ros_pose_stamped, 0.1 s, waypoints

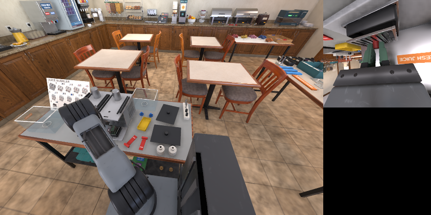R 390 -411 814, -19 -61 -77, 96 -28 -1, 13. Base. Head -83 43. Camera -50 83 1530, 9 -73 -68, -99 -12 0
pose: {position: {x: 0.3899, y: -0.4111, z: 0.8142}, orientation: {x: 0.753, y: 0.563, z: -0.275, w: 0.202}}
gripper: {position: 0.0128}
base: {forward: 0.0000, left: 0.0000, turn_left: 0.000}
head: {pan: -1.451, tilt: 0.750}

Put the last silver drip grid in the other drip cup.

pose: {position: {x: 0.3897, y: -0.4182, z: 0.8106}, orientation: {x: 0.752, y: 0.563, z: -0.275, w: 0.203}}
gripper: {position: 0.0000}
base: {forward: -0.0004, left: 0.0000, turn_left: -0.001}
head: {pan: -1.447, tilt: 0.750}
